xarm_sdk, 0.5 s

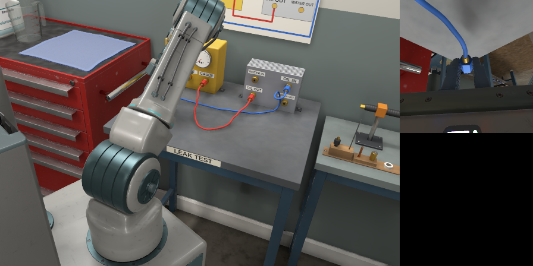R 425 404 82, -50 16 -85, -29 -96 -1, 19. Base. Camera -205 -432 654, 61 56 -56, 71 -71 5
arm.set_servo_cartesian([424.6, 404.3, 82.4, -179.2, 32.0, -16.4])
arm.set_gripper_position(146)
base.move(0.0, 0.0, 0.0)

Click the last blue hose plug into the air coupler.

arm.set_servo_cartesian([442.5, 422.7, 91.0, -179.4, 32.4, -38.7])
arm.set_gripper_position(0)
